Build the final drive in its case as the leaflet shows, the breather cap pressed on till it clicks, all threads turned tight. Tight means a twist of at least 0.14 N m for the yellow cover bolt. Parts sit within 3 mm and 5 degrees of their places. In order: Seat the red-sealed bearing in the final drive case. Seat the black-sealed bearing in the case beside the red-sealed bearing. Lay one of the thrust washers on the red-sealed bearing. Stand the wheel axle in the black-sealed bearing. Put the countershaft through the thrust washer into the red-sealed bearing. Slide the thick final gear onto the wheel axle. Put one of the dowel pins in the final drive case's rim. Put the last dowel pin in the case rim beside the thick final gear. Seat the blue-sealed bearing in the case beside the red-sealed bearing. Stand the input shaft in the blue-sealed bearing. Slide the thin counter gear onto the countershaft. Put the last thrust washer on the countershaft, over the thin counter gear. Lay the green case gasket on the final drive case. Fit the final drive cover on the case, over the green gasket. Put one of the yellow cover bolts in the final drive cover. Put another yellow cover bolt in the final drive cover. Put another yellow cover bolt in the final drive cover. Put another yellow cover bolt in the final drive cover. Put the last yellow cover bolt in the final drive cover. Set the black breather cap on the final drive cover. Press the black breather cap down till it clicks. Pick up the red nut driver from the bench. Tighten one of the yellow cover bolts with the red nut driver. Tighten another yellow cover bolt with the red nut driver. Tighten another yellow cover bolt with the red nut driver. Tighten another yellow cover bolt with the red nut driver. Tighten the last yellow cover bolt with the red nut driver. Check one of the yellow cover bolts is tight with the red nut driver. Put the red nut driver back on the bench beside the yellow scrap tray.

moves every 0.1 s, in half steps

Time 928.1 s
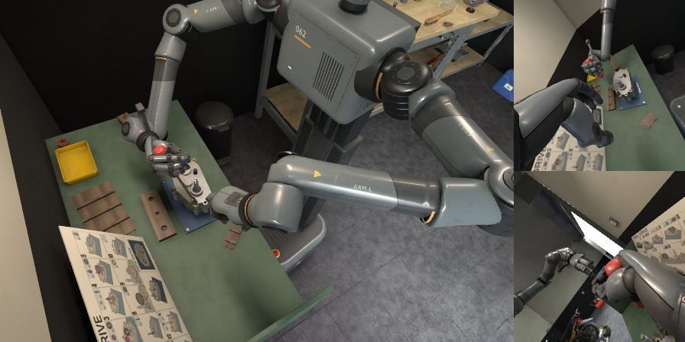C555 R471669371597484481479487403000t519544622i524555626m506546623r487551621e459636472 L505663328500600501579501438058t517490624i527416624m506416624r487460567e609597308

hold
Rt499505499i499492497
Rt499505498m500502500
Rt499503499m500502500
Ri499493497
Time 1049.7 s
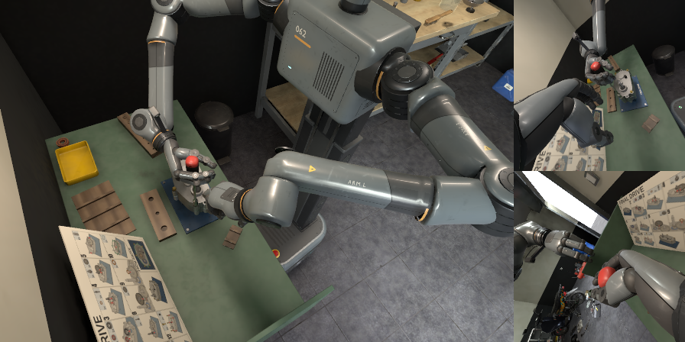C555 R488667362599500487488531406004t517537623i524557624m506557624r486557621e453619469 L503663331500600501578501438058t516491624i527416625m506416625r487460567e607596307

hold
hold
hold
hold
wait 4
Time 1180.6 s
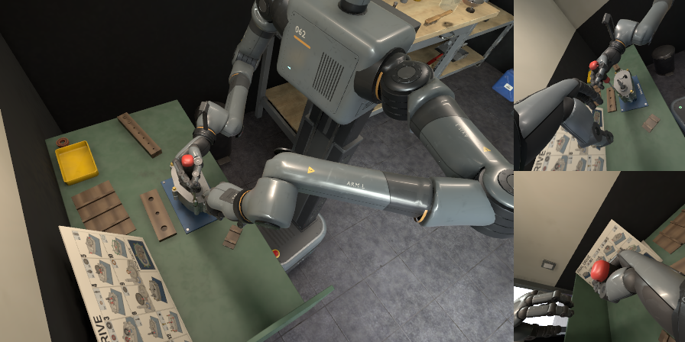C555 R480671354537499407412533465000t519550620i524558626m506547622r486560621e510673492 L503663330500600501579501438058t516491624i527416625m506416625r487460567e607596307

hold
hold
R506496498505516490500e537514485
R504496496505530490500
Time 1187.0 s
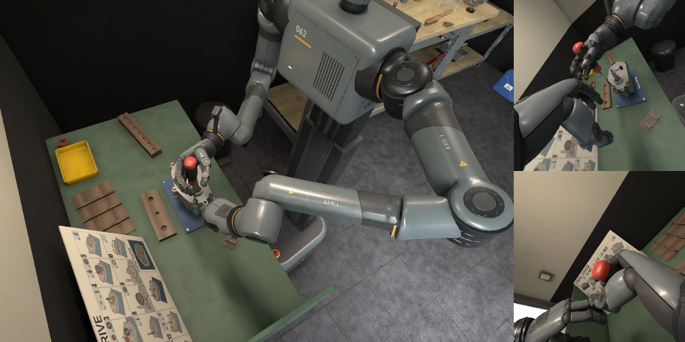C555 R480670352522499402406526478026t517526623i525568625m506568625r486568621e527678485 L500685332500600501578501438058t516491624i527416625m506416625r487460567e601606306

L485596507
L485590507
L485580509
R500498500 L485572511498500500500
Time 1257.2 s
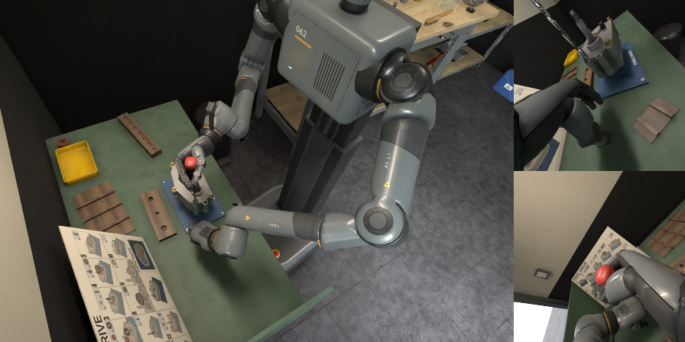C555 R479669353525502403408533477000t519546620i524555626m506545622r487557622e515676488 L488734341500600500579500438058t516491624i527416625m506416625r487460567e578636314

hold
hold
hold
hold
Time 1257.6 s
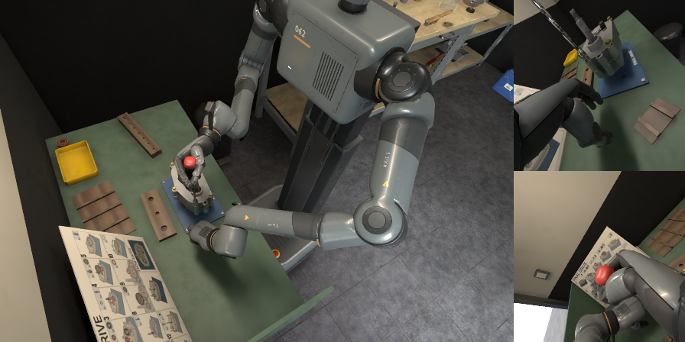C555 R479669353525502403409533477000t519546620i524555626m506545622r487556622e515676488 L488734341500600500579500438058t516491624i527416625m506416625r487460567e578636314

hold
hold
hold
hold
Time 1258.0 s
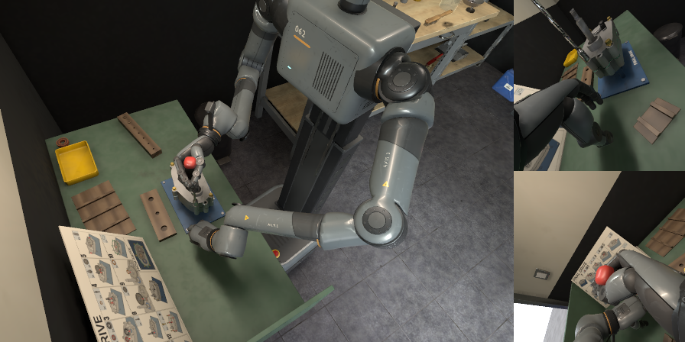C555 R479669353525502403409534477000t519546620i524555625m506545622r487557622e515676488 L488734341500600500579500438058t516491624i527416625m506416625r487460567e578636314

hold
hold
hold
R502498496499518490500
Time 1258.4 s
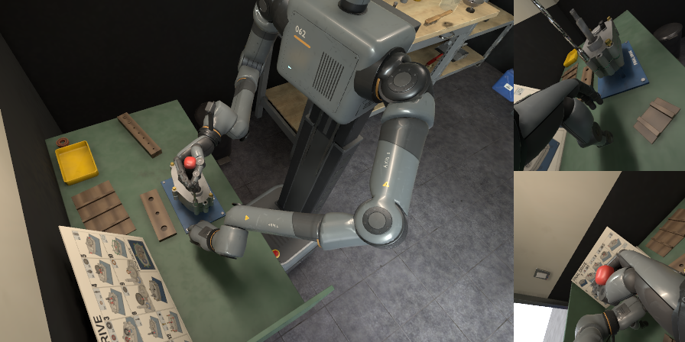C555 R479669353525502403409533477000t519546620i524555626m506545622r487557622e515676488 L488734341500600500579500438058t516491624i527416625m506416625r487460567e578636314

R498498496499534490500e602520452
R498498496499540490500
R498498496499538490500
R500498496497524490500
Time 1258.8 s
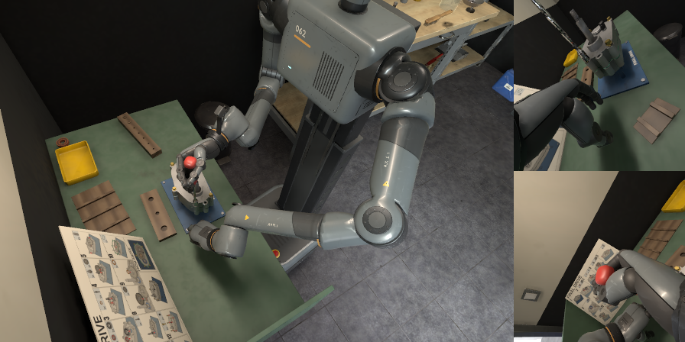C555 R476669352500502400406533500000t519546620i524555626m506545622r487557622e537679478 L488734341500600500579500438058t516491624i527416625m506416625r487460567e578636314

hold
R504500498497504490500
R504498498
R506498496
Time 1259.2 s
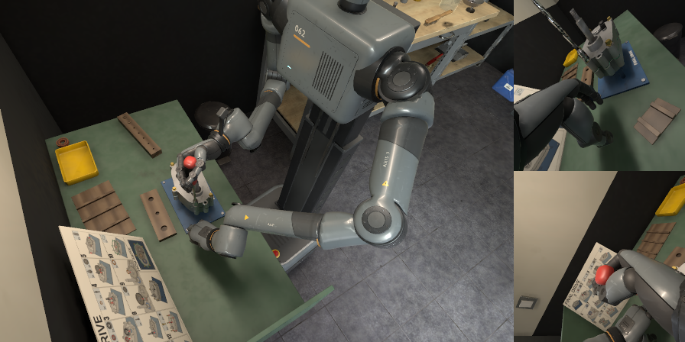C555 R476669353497502400406534504000t519546620i524555626m506545622r487557622e541678476 L487734341500600500579500438058t516491624i527416625m506416625r487460567e578636314

hold
hold
hold
hold
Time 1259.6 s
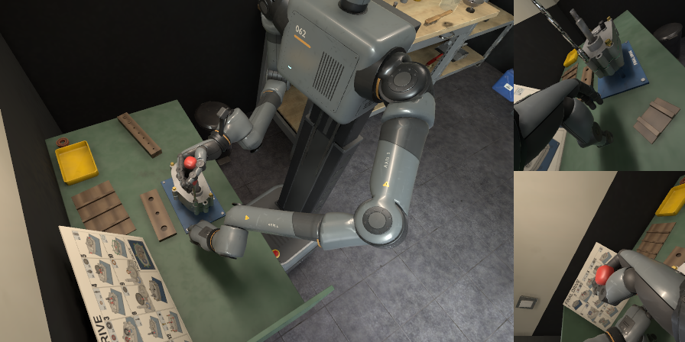C555 R476669352497503400406534504000t519546620i524555626m506545622r487557622e541678476 L488734341500600500579500438058t516491624i527416625m506416625r487460567e578636314

hold
hold
hold
hold
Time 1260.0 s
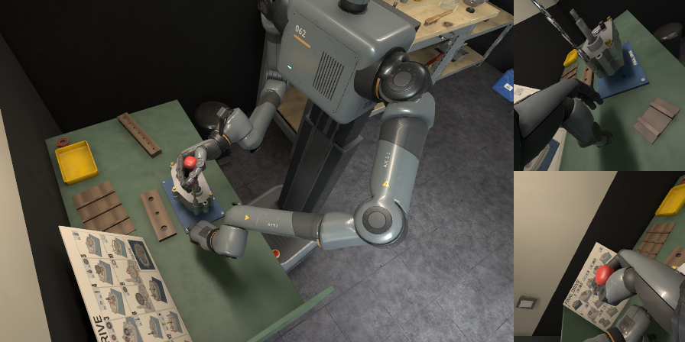C555 R476669352497503400406534504000t519546620i524555626m506545622r487557622e541678476 L488734341500600500579500438058t516491624i527416625m506416625r487460567e578636314

hold
R502498496495518490500e540494469
R500498494495534490500e554492454
R500498494495540492500e529496458
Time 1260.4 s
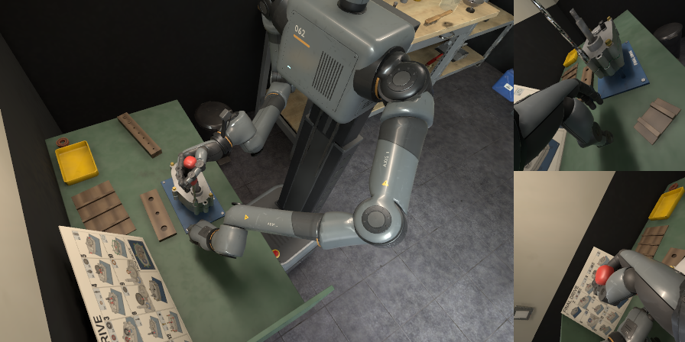C555 R475669353485502401407534515000t519546620i524555626m506545622r487557622e546678472 L487734341500600500579500438058t516491624i527416625m506416625r487460567e578636314

R500498494495538492500e502500470
R500496496493524491500
hold
hold
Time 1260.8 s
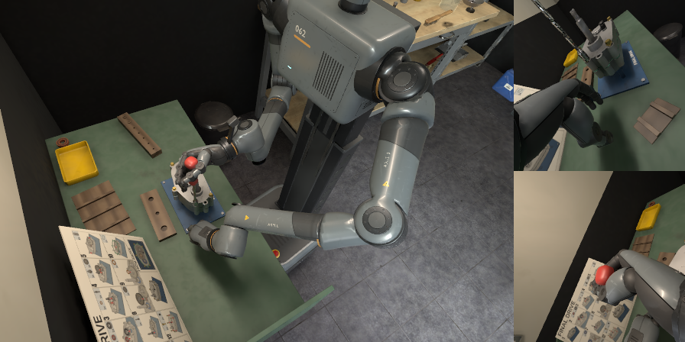C555 R473669353469502405411533530000t519546620i524555625m506545622r487557622e545678469 L488734341500600500579500438058t516491624i527416625m506416625r487460567e578636314

hold
hold
hold
hold
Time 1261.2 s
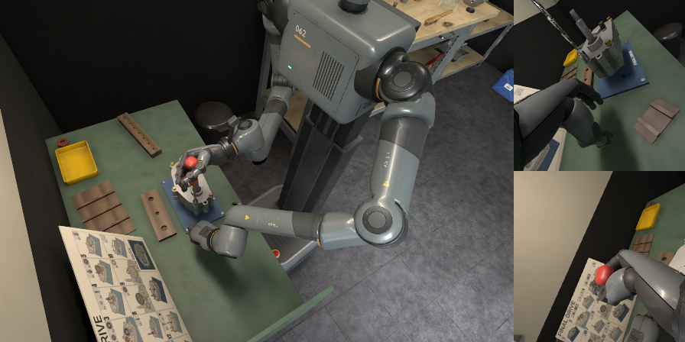C555 R473669353469502405411533530000t519546620i524555625m506545622r487557622e545678469 L488734341500600500579500438058t516491624i527416625m506416625r487460567e578636314

hold
R506498494495502492500
hold
Rm500501501r501492499
Rm500502501r500494499
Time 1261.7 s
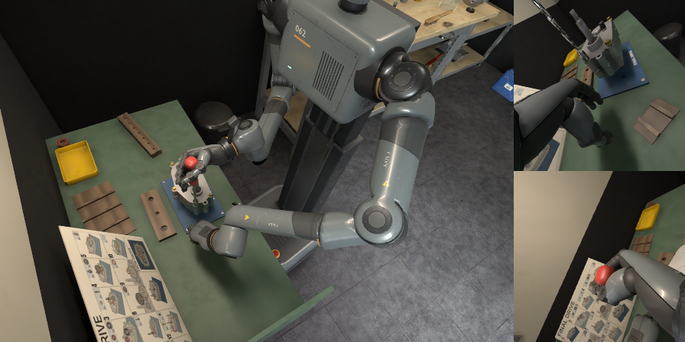C555 R473669353468502405411533531000t519546620i524555626m506545622r487557622e545678468 L488734341500600500579500438058t516491624i527416625m506416625r487460567e578636314

Rm500501501r501493499
hold
hold
Rm500504500
Rm500503500
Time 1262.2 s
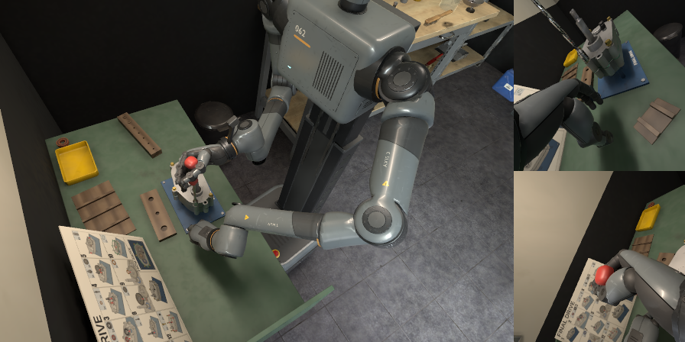C555 R473669353468502405411533531000t519546620i524555626m506544622r487556623e545678469 L488734341500600500579500438058t516491624i527416625m506416625r487460567e578636314

Rm500504501r500495498
hold
hold
hold
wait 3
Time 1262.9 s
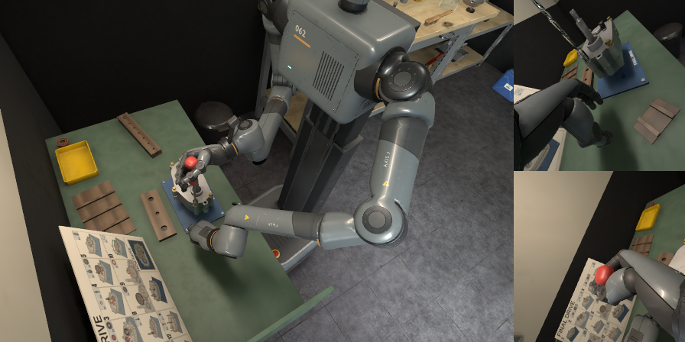C555 R473669353468502405411533531000t519546620i524555626m506545622r487557622e545678468 L488734341500600500579500438058t516491624i527416625m506416625r487460567e578636314

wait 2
Rm500501500r500495498
Rm500502500
hold
Rr500496498
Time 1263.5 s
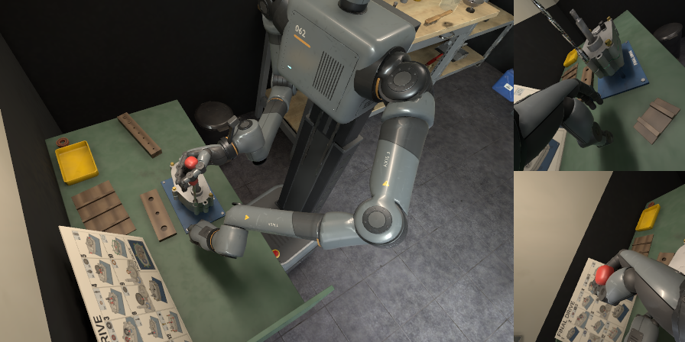C555 R473669353468502405411533531000t519546620i524555626m506545622r487557622e546678468 L488734341500600500579500438058t516491624i527416625m506416625r487460567e578636314

hold
Rr500497499
Rr500498499
Rm500502501
hold
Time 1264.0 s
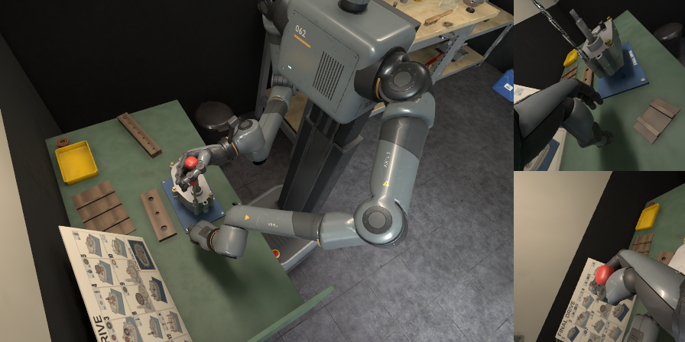C555 R473669353468502405411534530000t519546620i524555626m506545622r486559621e546678468 L488734341500600500579500438058t516491624i527416625m506416625r487460567e578636314

Rr500498499
hold
Rr500498499
Rr500499500
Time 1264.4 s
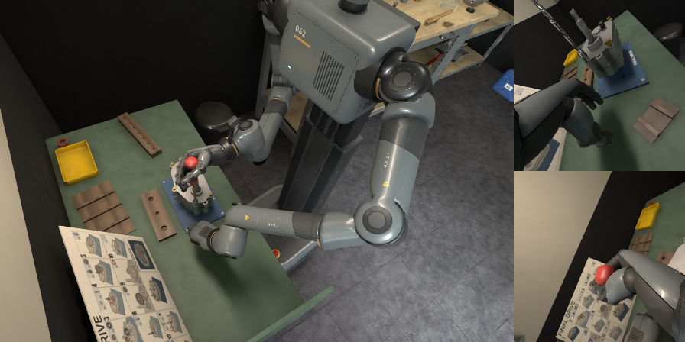C555 R473669353468502405411534530000t519546620i524556626m506546622r486560621e546678468 L488734341500600500579500438058t516491624i527416625m506416625r487460567e578636314

Rt499502500m500502501
R502498494496500496500t498495502i500496498m500508502r500501500e490504499
R500498494498498500500t498485503i501509500m500517502r500505500e473506506
R502498496500492502500t498479503i501510499m500521502r499507500e465506517
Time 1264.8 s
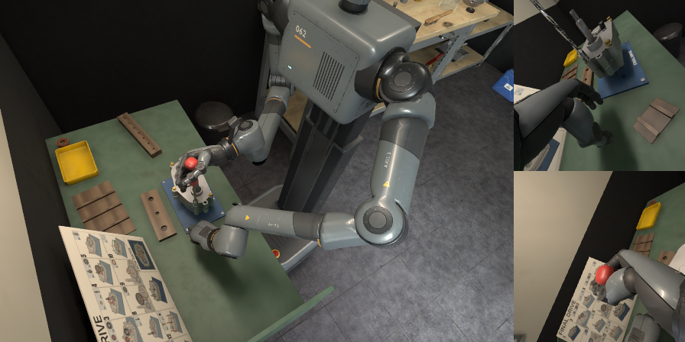C555 R474669352469501405410533529000t519542621i524557625m506553624r486563621e543678469 L488734341500600500579500438058t516491624i527416625m506416625r487460567e578636314

R504500498502484506500i501512499m500516501r499507500e464506527
R508502501501470508500t499490501
R512500501500456506500
R514500501500442504500e429494563
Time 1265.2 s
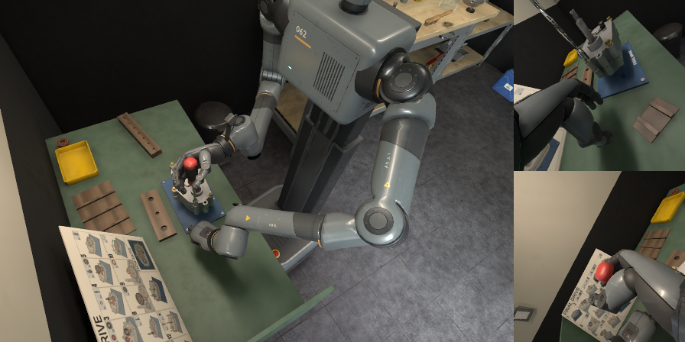C555 R476669351486501401405529514026t517525624i525568624m506568625r485569621e533679478 L488734341500600500579500438058t516491624i527416625m506416625r487460567e578636314

R518500501500432504500e388482572
R520498505500424504500e338458578
R519498507500420502500e300424569
R517500511500422500500e292388545
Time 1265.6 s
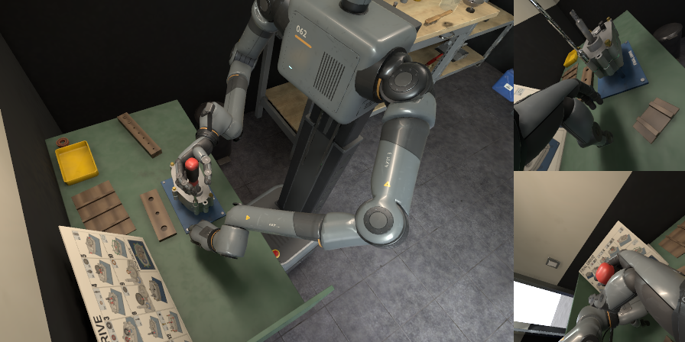C555 R483669353544500410413526457028t517524624i526569624m506569625r485570621e501670492 L488734341500600500579500438058t516491624i527416625m506416625r487460567e578636314

R513500513502426500500e303360511
R509500513502430502500e327346475
R505502516504432500500e362350447
R501500518504432500500
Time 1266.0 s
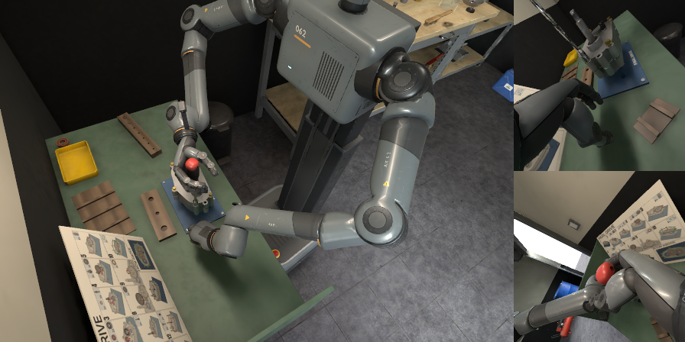C555 R487669357584499445447526419028t517525624i526569624m506569625r485570621e466641488 L488734341500600500579500438058t516491624i527416625m506416625r487460567e578636314

R501500518504430500500t500505500i500498501m500496500r500496500
R499500520508426501500t500506500i500496501m500494500r500495500
R500500520512426501500t500506500i500496500r500495500
R501500518512436501500t500505500i499493500m500494500r500495500
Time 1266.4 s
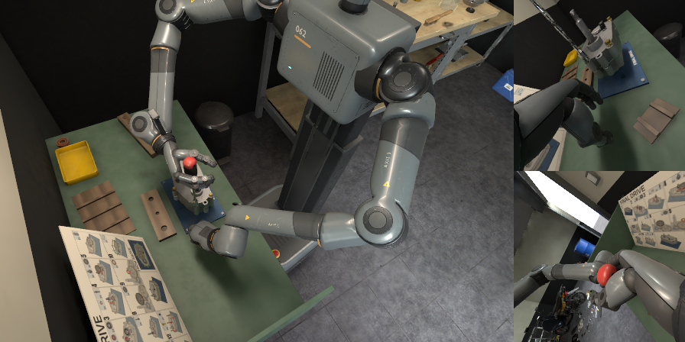C555 R488668363600499495495530405019t517530624i525566625m506564625r486565621e455625468 L488734341500600500579500438058t516491624i527416625m506416625r487460567e578636314

R501502512510450503500t500505500i499493500m500494500r500495500
R502502506510470503500t500505500m500494500r500495500
R502502502510488503500t500505500i499493500m500494500r500495500
R502502502t500505500i499493500m500494500r501494500
